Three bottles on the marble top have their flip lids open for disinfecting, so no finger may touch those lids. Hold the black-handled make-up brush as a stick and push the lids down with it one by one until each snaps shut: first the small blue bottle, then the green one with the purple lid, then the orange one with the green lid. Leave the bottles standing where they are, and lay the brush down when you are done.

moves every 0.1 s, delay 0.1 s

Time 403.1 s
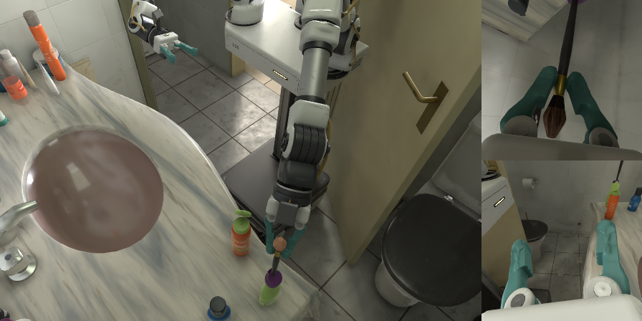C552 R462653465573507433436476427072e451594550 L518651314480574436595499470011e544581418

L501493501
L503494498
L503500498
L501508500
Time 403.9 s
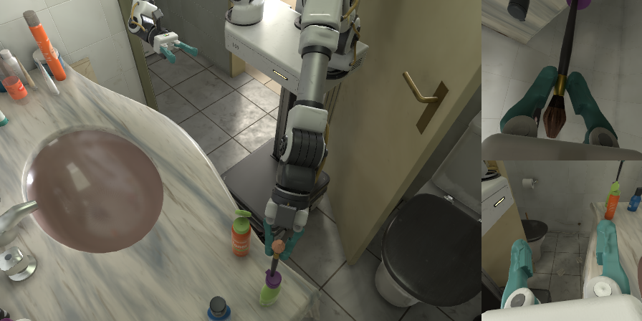C552 R462653466573507433436476427072e451594550 L518654315480574436595499470011e544581417

hold
hold
hold
hold
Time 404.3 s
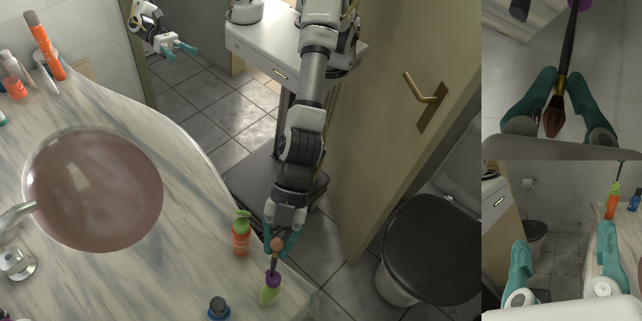C552 R461653466573507433436476427072e451594549 L517654315480573435595499470011e543581417

L500501502502501500500
L499493504502502500500
L496480510501504500500
L493468518500505500500
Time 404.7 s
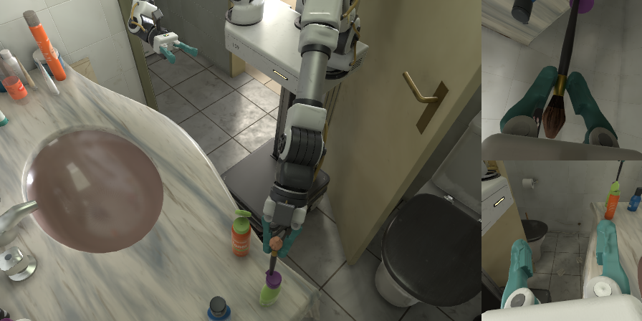C552 R461653465574507433436476427072e451594549 L517653316479575437595500468011e544581417

L489468529500505500500
L486474535500505500500
L482482540500506500500
L481489542501506500500
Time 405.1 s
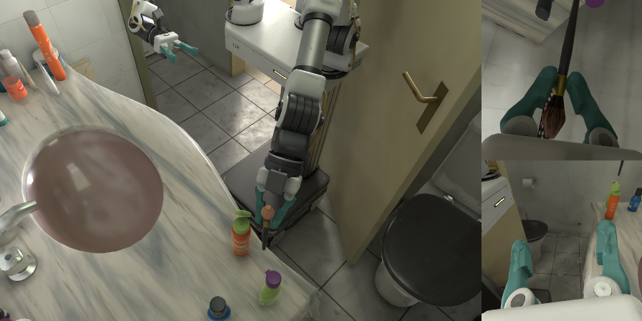C552 R462653466574507433436476427072e451594550 L512642327475574438592500462011e546573427

L481495544501506500500
L482498543501506500500
L485500535500505500500
L490501525500504500500
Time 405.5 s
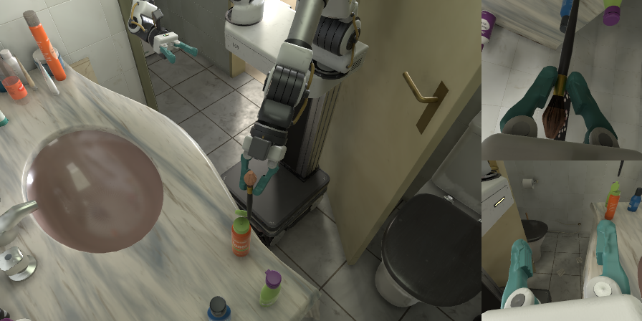C552 R462653465574507433436476427072e451594550 L505640343470574440589500455011e548567438

L495502513
L499501505501501500500
hold
hold
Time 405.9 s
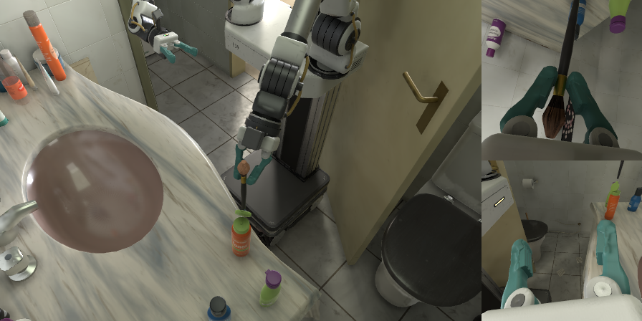C552 R462653465574507433436476427072e451594550 L503641348469575441588500452011e549566441

L501499501
L501502501
L500508501
L501511501501500500500
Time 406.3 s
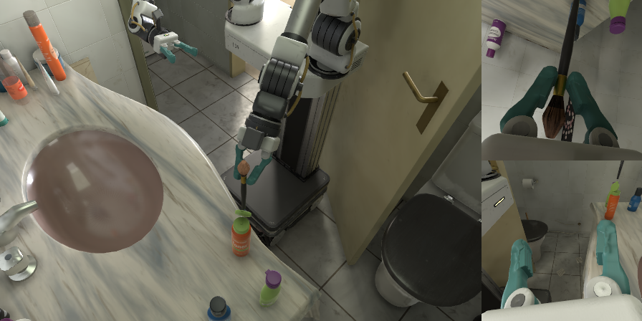C552 R462653466573507433436476427072e451594550 L503641348468575441588500452011e549566441

L501509501
L500505498
L500503494
L499505490
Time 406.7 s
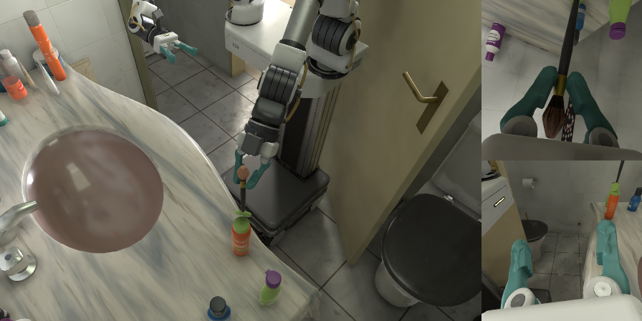C552 R462653466573507433436476427072e451594550 L502645347469575442588500452011e548567439

L498506489
L498507489
L499508491
L501504495
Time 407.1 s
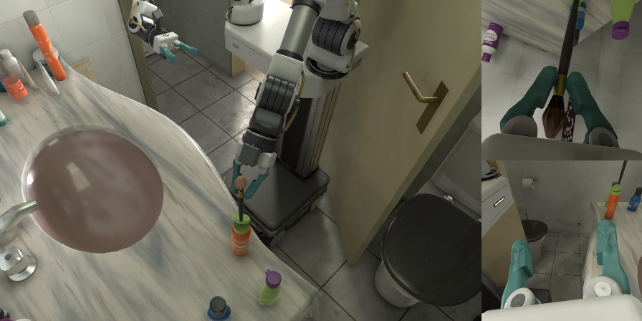C552 R461653465573507433436476427072e451594550 L501648343469575442588500452011e546569435

L501496500
L502492504
L502496506
L502504504
